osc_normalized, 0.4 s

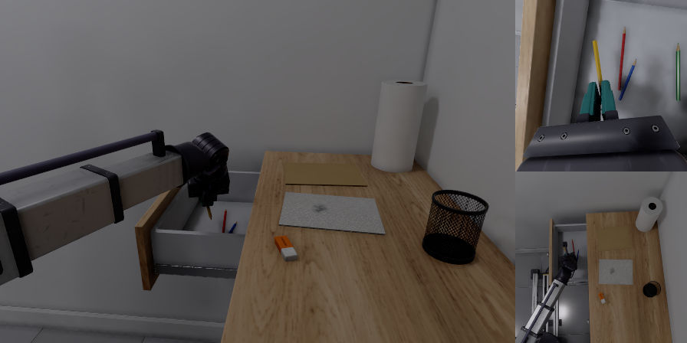R 691 305 117, 20 51 -84, 93 -36 0, 6. Base. Camera 324 -421 511, 54 75 -37, 81 -58 1

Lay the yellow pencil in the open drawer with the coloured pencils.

[0.001, 0.000, -0.249, 0.000, 0.000, 0.000, 1.00, 0.000, 0.000, 0.000]
